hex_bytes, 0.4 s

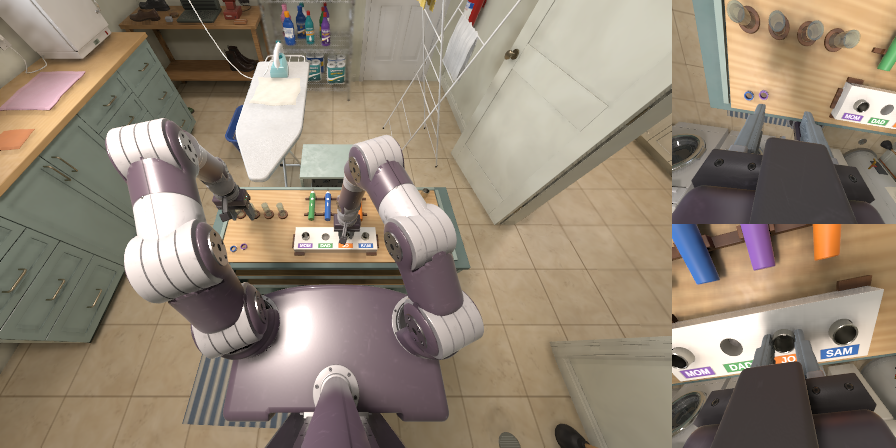R 40 800 405, 0 100 0, 100 0 0, 31. L -327 672 417, 0 100 0, 100 0 0, 52. Base. Head 0 60. Camera 861, 0 87 50, 100 0 0

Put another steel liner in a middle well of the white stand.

7FB80180B7FD7F880072780080080080080080072E800800800800800
